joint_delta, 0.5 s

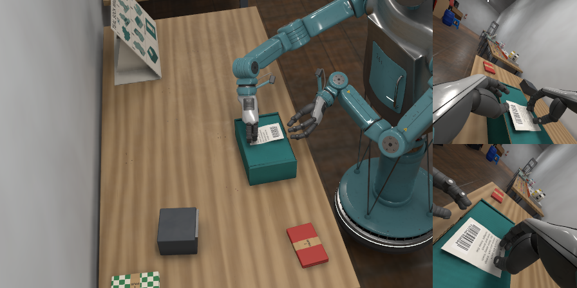R joints 80 6 -55 52 73 -69 -34, 639 1 877, 0 1 -100, 37 93 1, 24, tips 15 28 123, 21 66 125, 4 68 124. L joints 36 -1 -68 102 -56 -106 157, 512 16 894, 95 -19 -25, -17 -98 9, 26, tips 12 -53 120, 29 -88 127, 5 -98 126. Torso joints 233. Base. Camera 1107 1190 2119, -19 -68 -71, -94 34 -7

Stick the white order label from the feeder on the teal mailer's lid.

R494498497490498505493505t499498501i500503501m500502501 L468499508523467505481501t501500500i492497499m499500499 B500500500
